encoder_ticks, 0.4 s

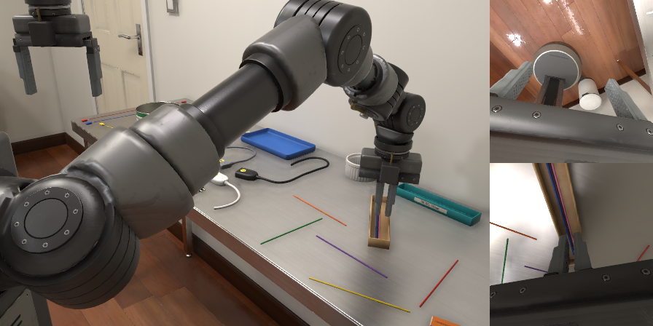R joints -54 144 -13 63 -15 55 -39, 548 -651 51, 0 0 -100, -19 -98 0, 9. L joints 152 -13 -124 77 -49 69 -172, 454 -59 308, 0 0 -100, 0 -100 0, 110. Torso joints 574. Camera -246 -456 484, 91 10 -40, 11 -99 0
1430,3683,1899,2767,1877,2668,1610,9,3777,1896,635,2930,1490,2830,94,110,574

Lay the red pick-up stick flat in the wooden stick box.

1595,3624,1808,2931,1811,2582,1645,9,3777,1897,635,2930,1490,2830,94,110,574
